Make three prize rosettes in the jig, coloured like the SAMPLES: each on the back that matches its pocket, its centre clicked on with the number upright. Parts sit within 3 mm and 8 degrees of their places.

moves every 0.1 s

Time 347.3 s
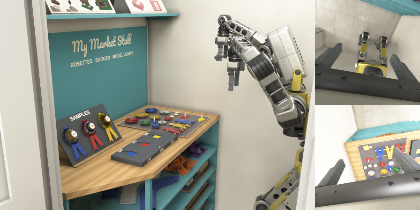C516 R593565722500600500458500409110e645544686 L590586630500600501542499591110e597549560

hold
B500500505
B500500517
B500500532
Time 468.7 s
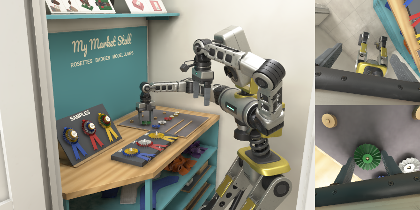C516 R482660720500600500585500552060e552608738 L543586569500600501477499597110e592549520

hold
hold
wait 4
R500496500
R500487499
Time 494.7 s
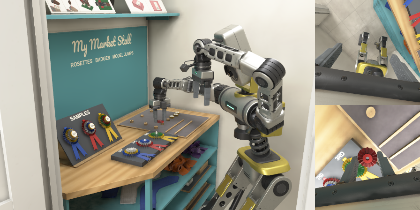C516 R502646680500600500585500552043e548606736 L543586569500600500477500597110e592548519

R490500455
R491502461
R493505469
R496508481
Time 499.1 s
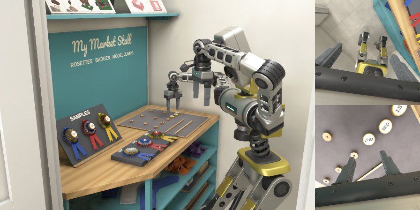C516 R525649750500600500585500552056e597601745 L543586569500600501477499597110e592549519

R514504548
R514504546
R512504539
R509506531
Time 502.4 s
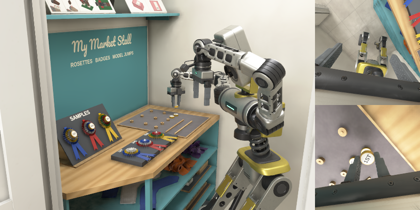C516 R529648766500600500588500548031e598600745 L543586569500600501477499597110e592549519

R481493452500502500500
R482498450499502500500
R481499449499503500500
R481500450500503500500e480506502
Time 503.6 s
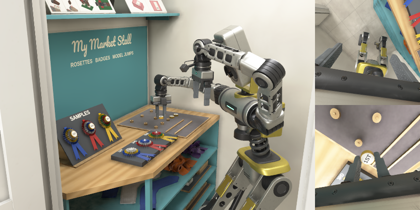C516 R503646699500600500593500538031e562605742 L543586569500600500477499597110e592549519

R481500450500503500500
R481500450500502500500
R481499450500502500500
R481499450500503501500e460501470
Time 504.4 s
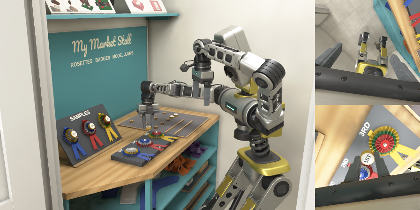C516 R486645654501600500595499530031e526608715 L543586569500600500477499597110e592549519

R481500450500503501500
R481499450500502500500
R481499450500502500500
R481500450499503501500
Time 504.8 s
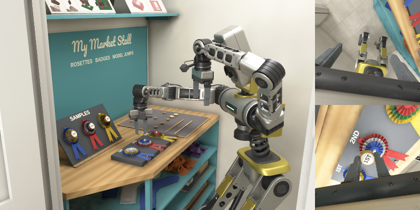C516 R477645632501600501596499526031e515607694 L543586569500600500477500597110e592549519

R481500451499503501500
R482500453500502501500
R484501459500502501500
R487504467499503501500
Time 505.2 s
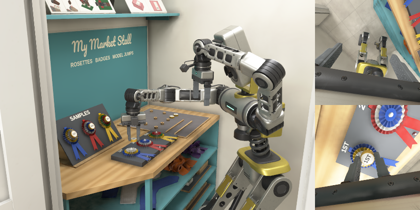C516 R470646612500600501597499522031e512605671 L543586569500600501477499597110e592549519

R491507478499503501500
R494509488500502500500
R497507496500501500500
hold
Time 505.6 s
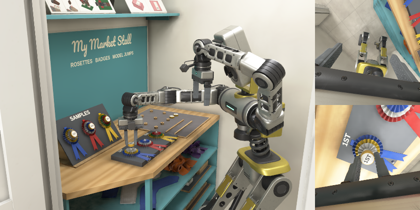C516 R468649607500600500598500520031e512605663 L543586569500600501477499597110e592549519

hold
hold
R500505500
R500509500
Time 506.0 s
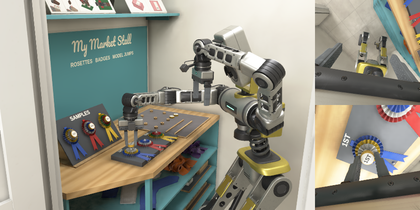C516 R468650607500600500598500520031e512606663 L543586569500600501477499597110e592549519

R500509500
R501507500
R501506500
R500504500
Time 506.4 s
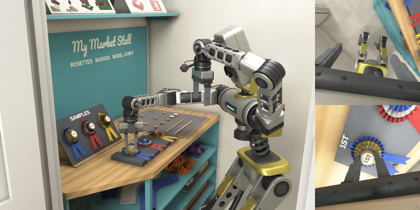C516 R468653607500600500598500520031e512607664 L543586569500600501477499597110e592549519

hold
R500501500
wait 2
R500509500
R500517500
R500518500
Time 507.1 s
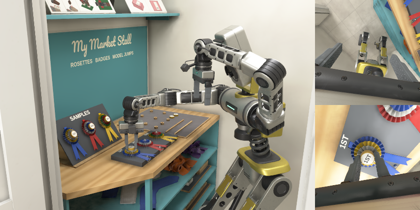C516 R468654607499600500598501520031e512608664 L544586570500600500477499597110e592549519

R500517500
R500511501
R500505501
R500504500
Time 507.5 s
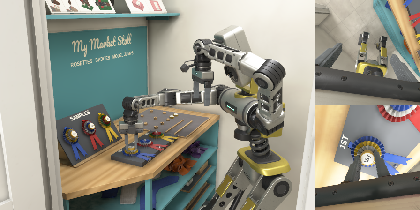C516 R468654607499600500598501520031e512608664 L543586569500600501477499597110e592549519

hold
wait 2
R500501500
R500498501
hold
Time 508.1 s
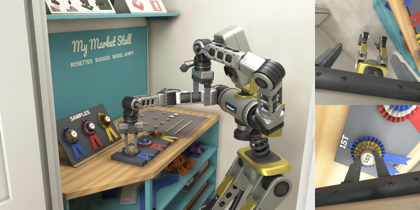C516 R468653607500600500598500520031e512608664 L543586569500600501477499597110e592549519

R500498500
hold
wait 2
R500501500
R500502500
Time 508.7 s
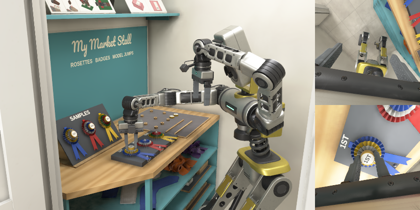C516 R468653607500600500598500520031e512607664 L543586569500600501477499597110e592549519

hold
R500501500
hold
hold
R500501500500500500510
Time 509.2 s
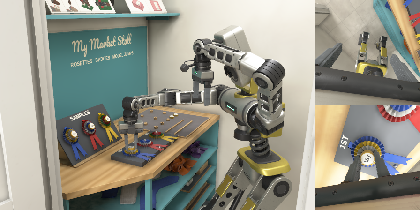C516 R468654607500600500598500520032e512608664 L543586569500600501477499597110e592549519

hold
hold
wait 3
R500491501500500500504
R501482504
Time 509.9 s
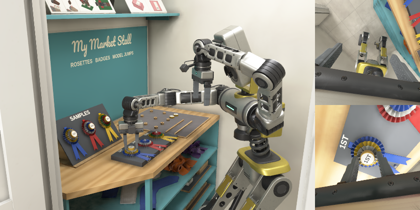C516 R468652608500600500598500520044e512607664 L543586569500600501477499597110e592549519

R506480516
R511483530
R514490541
R517497546
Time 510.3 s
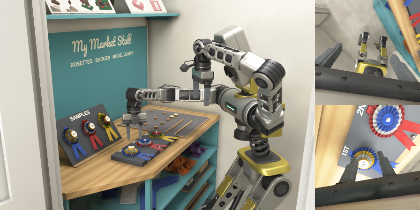C516 R472645619499600500598501520045e512605678 L543586569500600501477499597110e592549519

R518501549
R518502550
R518503549
R519503549
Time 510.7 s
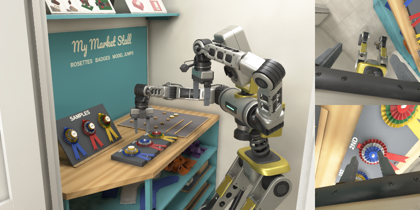C516 R480646641499600500598501520045e518608700 L543586569500600501477499597110e592549519

R519503549
R518502549
R518502549
R518503549
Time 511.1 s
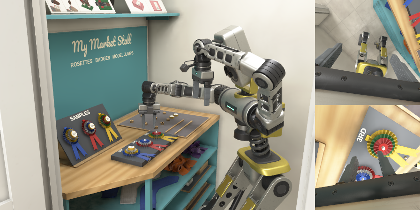C516 R489647663499600500598501520045e530609720 L543586569500600501477499597110e592549519

R517502549
R517502549
R518502549
R518502549
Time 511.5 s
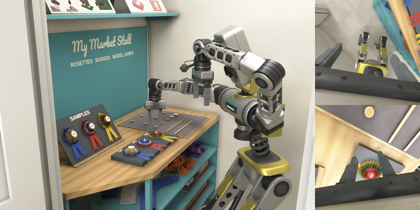C516 R497648685500600500598500520045e547608735 L543586569500600501477499597110e592549519

R518502549
R518502548
R517502549
R517502549
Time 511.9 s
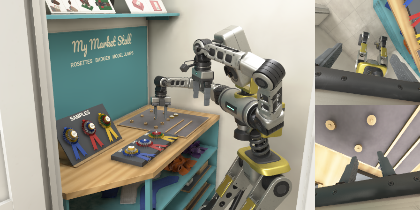C516 R505649706500600500598500520045e566604743 L543586569500600501477499597110e592549519

R518502549
R518502549e536496506
R518502549
R517502548
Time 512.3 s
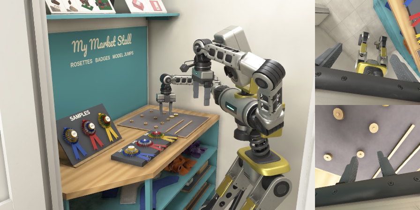C516 R513649728500600500598500520045e583602746 L543586569500600501477499597110e592549519

R518502547
R517503546
R514504540
R511506532e511500499
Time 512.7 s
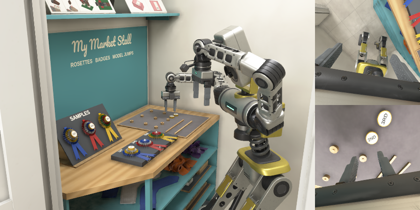C516 R521651748500600500598500520045e593599746 L543586569500600501477499597110e592549519

R507508520e505503500
R504510510
R502507504
hold
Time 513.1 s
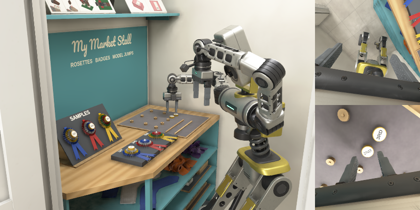C516 R523654754500600500598500520045e595600745 L543586569500600501477499597110e592549519

hold
R500508500
R500517501
R500520501
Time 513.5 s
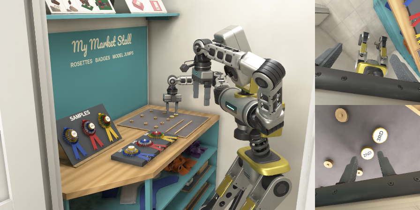C516 R523658754500600500598500520045e595600745 L543586569500600501477499597110e592549519

R500517500
R500510500
hold
hold
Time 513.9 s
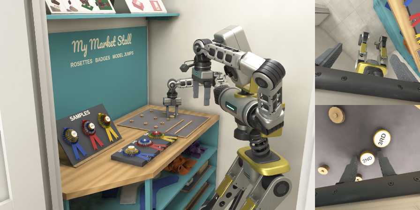C516 R523663754500600500598500520045e594600746 L543586569500600501477499597110e592549519

hold
R500499500500500500460
R500499500500500500460
R500500500500500500460
R500500500500500500490
R500500500500500500490
R500500500500500500490
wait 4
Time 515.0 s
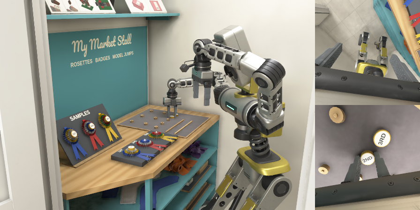C516 R523663754500600500598500520030e594600746 L543586569500600501477499597110e592549519

R500492500500499500500
R499482499500498500500
R498472493500497500500
R496468485500495500500
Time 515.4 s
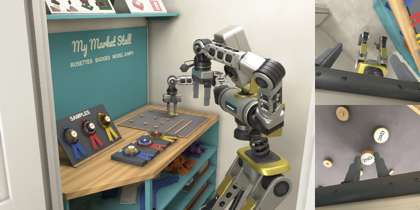C516 R522655753500600500597500523030e594599745 L543586569500600501477499597110e592549519

R491473472500494499500e491504501
R487482460500494499500
R484491454500494500500
R484497451499494500500
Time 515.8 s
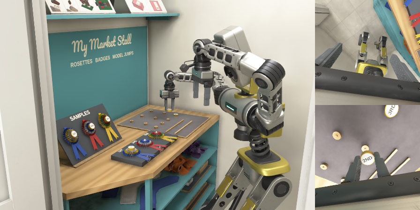C516 R517647737500600501595500532030e588600746 L543586569500600501477499597110e592549520

R484500450499494500500
R484500451500494500500
R484499451500494500500
R484499451499494500500
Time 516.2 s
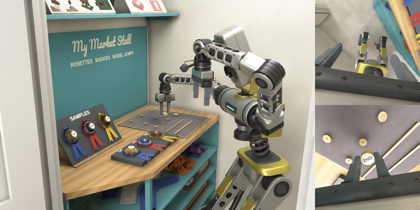C516 R510646715500600501592500540030e574603745 L543586569500600501477499597110e592549520

R484500451499495500500
R484500451500494500500
R484499451500494500500
R484499451500494500500e457505481
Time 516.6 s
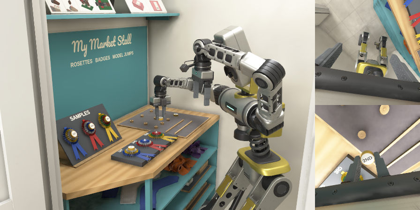C516 R503646693500600500588500548030e555607739 L543586569500600501477499597110e592549520

R484499452500494500500e459502477
R484499451499494501500
R484500451499494500500
R484500451500494500500
